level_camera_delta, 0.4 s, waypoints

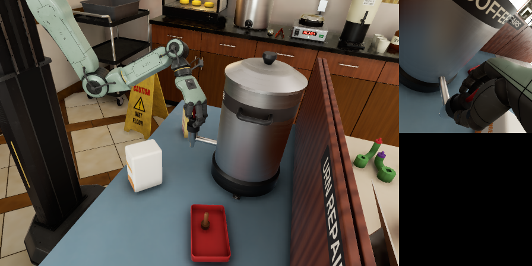R 19 532 873, -1 100 0, 50 1 -87, 36, tips 19 27 149, 31 82 150, 9 83 150, -13 52 67. Camera 726, 4 56 83, 100 -7 0

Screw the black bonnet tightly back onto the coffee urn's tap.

R500500499500427500508t500498500i500505500m500506500r500497510
